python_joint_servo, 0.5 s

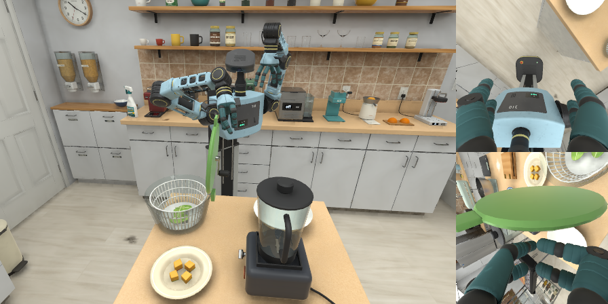R joints 21 118 10 119 -88 77 68, 455 -419 345, 64 -32 -69, -52 48 -71, 0, tips 2 0 132, 19 13 106, -19 12 106, -19 -13 106. L joints 164 -1 -110 62 -15 111 -26, 283 -39 450, 0 0 -100, 0 -100 0, 112, tips 19 66 131, 19 -66 131, -19 -66 131, -19 66 131. Torso joints 703. Camera 1055 -938 628, -69 59 -42, 64 77 1
right.servo_j([0.367, 2.068, 0.174, 2.070, -1.543, 1.342, 1.193])
right.gripper.move(0.000)
right.move_thumb(0.002, 0.000, 0.132)
right.move_index(0.019, 0.013, 0.106)
right.move_middle(-0.019, 0.012, 0.106)
right.move_ring(-0.019, -0.013, 0.106)
left.servo_j([2.869, -0.015, -1.921, 1.086, -0.266, 1.933, -0.456])
left.gripper.move(0.112)
left.move_thumb(0.019, 0.066, 0.131)
left.move_index(0.019, -0.066, 0.131)
left.move_middle(-0.019, -0.066, 0.131)
left.move_ring(-0.019, 0.066, 0.131)
torso.move(0.703)

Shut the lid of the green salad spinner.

right.servo_j([0.653, 1.975, -0.022, 2.018, -1.513, 1.480, 0.993])
right.move_thumb(0.001, 0.000, 0.132)
right.move_middle(-0.019, 0.013, 0.106)
left.servo_j([2.869, -0.018, -1.920, 1.084, -0.266, 1.934, -0.456])
